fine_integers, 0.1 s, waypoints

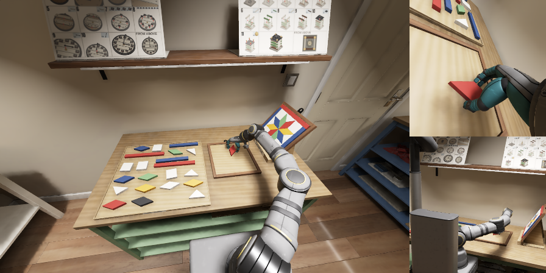R 620 -108 24, -1 -1 -100, 72 70 -1, 46, tips 13 9 105, 20 68 105, 6 69 105. Base. Camera 25 147 645, 76 -10 -64, -12 -99 0
61974,-10827,2394,-12175,-28871,143,4646,1270,950,10483,1976,6840,10545,555,6871,10527,0,0,0

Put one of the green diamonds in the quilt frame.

61972,-10823,5209,-12108,-28952,-11,4716,1253,860,10484,1971,6876,10545,551,6883,10524,1,-15,5
